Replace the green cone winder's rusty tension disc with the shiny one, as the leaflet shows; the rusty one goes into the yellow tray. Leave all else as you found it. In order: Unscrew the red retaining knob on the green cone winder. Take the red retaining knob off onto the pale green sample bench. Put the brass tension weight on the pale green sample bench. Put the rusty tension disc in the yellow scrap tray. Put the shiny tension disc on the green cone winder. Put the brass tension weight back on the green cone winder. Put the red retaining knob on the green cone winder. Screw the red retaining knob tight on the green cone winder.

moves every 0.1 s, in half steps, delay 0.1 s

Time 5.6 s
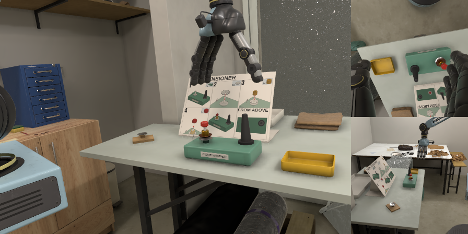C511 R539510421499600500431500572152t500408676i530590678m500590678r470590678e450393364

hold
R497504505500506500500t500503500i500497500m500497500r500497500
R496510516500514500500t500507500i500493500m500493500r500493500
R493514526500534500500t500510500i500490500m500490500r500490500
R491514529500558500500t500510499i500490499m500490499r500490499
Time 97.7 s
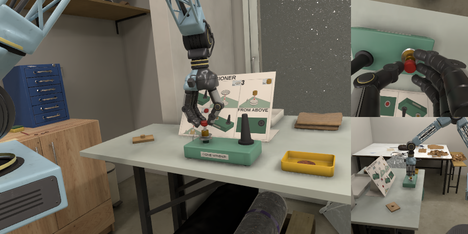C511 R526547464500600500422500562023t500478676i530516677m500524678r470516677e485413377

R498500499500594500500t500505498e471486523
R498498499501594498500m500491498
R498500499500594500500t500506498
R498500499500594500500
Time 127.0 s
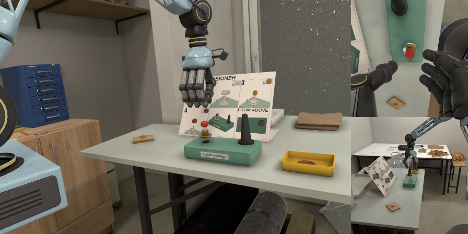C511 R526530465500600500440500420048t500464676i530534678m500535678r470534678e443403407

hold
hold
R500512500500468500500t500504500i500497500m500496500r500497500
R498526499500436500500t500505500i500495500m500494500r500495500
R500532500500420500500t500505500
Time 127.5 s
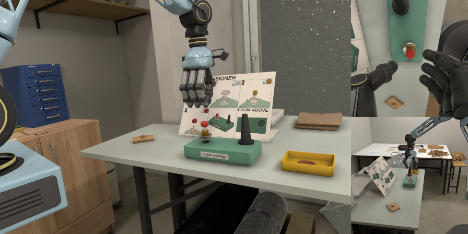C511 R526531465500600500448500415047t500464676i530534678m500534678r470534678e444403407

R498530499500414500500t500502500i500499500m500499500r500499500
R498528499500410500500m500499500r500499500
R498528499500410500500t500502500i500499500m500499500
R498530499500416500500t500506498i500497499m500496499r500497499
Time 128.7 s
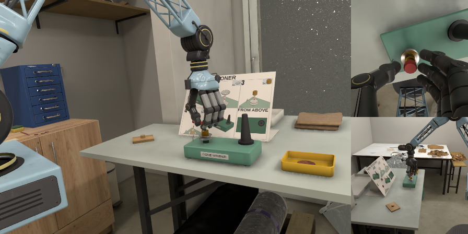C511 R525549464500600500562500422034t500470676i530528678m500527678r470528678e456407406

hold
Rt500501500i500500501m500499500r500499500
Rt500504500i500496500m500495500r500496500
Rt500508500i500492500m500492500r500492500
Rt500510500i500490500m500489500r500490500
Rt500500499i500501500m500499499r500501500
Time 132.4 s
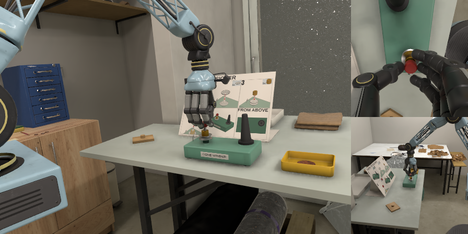C511 R526549465500600500442500419026t500478675i530513675m500527679r470513675e448409416

R498498499500502500500t500491500i500512501m500506499r500512501
R498488499500498500500t500486500i500516502m500508499r500516502
R500476500500492500500t500488501i500516502m500507499r500516502
R500462500t500493501i500511502m500504500r500511502
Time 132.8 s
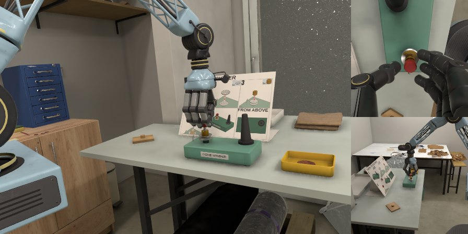C511 R526547465500600500442500418041t500468675i530525676m500533678r470525676e447409416

R500452500m500501500
R500444500i500503501m500499500r500503501
R500440500
R500448500
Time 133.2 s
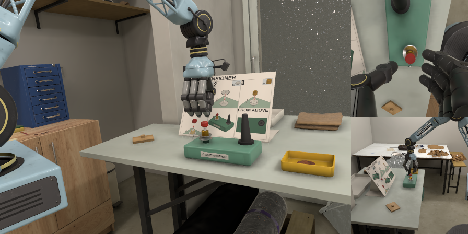C511 R526534465500600500444500417048t500464676i530534678m500535678r470534678e444405410

R500462500500500500500i500501500
R500482500
hold
hold
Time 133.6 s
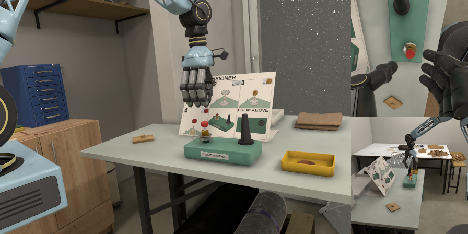C511 R526529465500600500444500417048t500464676i530534678m500535678r470534678e442403408

hold
hold
hold
hold
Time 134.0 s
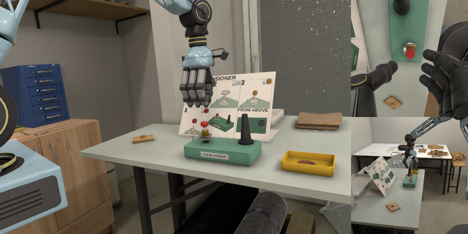C511 R526530465500600500444500417048t500464676i530534678m500535678r470534678e442403408

hold
hold
hold
hold
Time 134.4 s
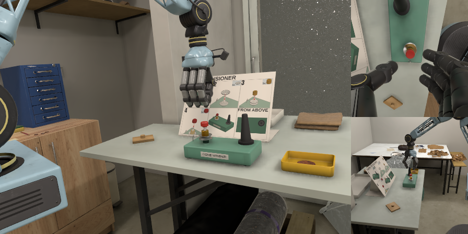C511 R526530465500600500444500417048t500464676i530534678m500535678r470534678e442403408

done
